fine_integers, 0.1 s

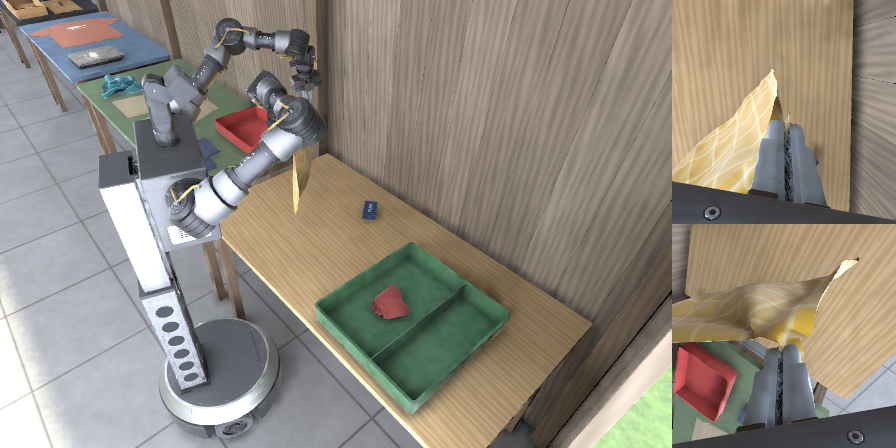R 429 81 462, 23 36 -91, -49 -76 -42, 2. L 606 353 460, 11 17 -98, 99 2 11, 2. Base. Camera 82 -1228 1252, 29 69 -66, 93 -38 1
42942,8099,46185,-26062,7688,-1715,170,60614,35305,45995,-21428,-22180,-3053,244,0,0,0

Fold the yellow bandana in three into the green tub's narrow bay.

42932,8068,46202,-26055,7698,-1720,0,60651,35225,46036,-21428,-22181,-3071,66,-1307,58,-949
